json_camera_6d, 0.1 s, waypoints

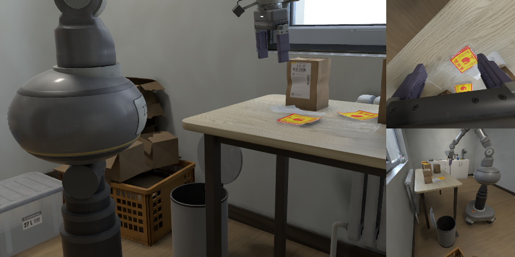R 217 -199 1135, 12 94 32, -36 -26 90, 94. Camera 1061, -2 -97 -25
{"arm": {"position": [0.217, -0.199, 1.135], "rotation": [-0.925, 0.223, -0.307, -0.360, -0.255, 0.897], "gripper": 0.094}}

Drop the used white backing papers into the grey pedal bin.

{"arm": {"position": [0.231, -0.195, 1.186], "rotation": [-0.883, 0.284, -0.373, -0.443, -0.248, 0.861], "gripper": 0.094}}
